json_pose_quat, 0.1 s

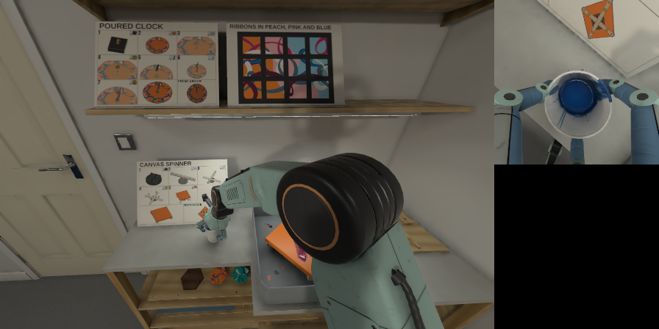R 557 162 71, 38 18 -91, -3 -98 -21, 60, tips 0 -37 146, 34 19 146, -32 20 146. Base. Camera 69 181 613, 84 -28 -47, -32 -95 0
{"arm": {"position": [0.557, 0.162, 0.071], "rotation": [0.101, -0.975, 0.036, -0.192], "gripper": 0.060, "thumb": [0.000, -0.037, 0.146], "index": [0.034, 0.019, 0.146], "middle": [-0.032, 0.020, 0.146]}, "base": [0.000, 0.000, 0.000]}

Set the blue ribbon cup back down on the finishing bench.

{"arm": {"position": [0.557, 0.163, 0.063], "rotation": [0.101, -0.975, 0.036, -0.193], "gripper": 0.045, "thumb": [0.000, -0.029, 0.145], "index": [0.024, 0.014, 0.144], "middle": [-0.022, 0.014, 0.143]}}
